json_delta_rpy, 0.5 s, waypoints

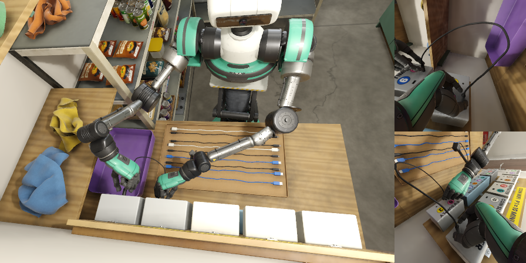R 656 -300 370, 73 -18 -66, -14 91 -39, 12, tips 14 28 124, 15 66 125, 7 44 65, -10 42 59, -22 41 53. L 649 -219 209, 73 -22 -65, -10 91 -41, 12, tips 16 -28 124, 15 -65 125, 7 -45 65, -10 -42 58, -22 -41 53. Base. Camera 699 49 1034, -38 -21 -90, -20 97 -14

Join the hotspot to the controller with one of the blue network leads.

{"right": {"position": {"x": -32.8, "y": 16.7, "z": 14.7}, "rotation": {"roll": 1.0, "pitch": 0.2, "yaw": -7.9}, "grip": 0.17, "thumb": {"thumb_x": 0.0, "thumb_y": -3.6, "thumb_z": -0.1}, "index": {"index_x": -0.4, "index_y": 3.4, "index_z": 0.0}, "middle": {"middle_x": 0.0, "middle_y": -1.1, "middle_z": 5.2}, "ring": {"ring_x": 0.0, "ring_y": -1.4, "ring_z": 6.5}, "little": {"little_x": 0.2, "little_y": -0.7, "little_z": 4.8}}, "left": {"position": {"x": -37.5, "y": 50.3, "z": 11.3}, "rotation": {"roll": -1.9, "pitch": -1.5, "yaw": 5.6}, "grip": 0.17, "thumb": {"thumb_x": -0.7, "thumb_y": 2.8, "thumb_z": 0.0}, "index": {"index_x": 0.1, "index_y": -2.8, "index_z": -0.1}, "middle": {"middle_x": -1.0, "middle_y": 0.4, "middle_z": 7.2}, "ring": {"ring_x": 0.1, "ring_y": 0.8, "ring_z": 6.7}, "little": {"little_x": 0.1, "little_y": 1.2, "little_z": 3.9}}}
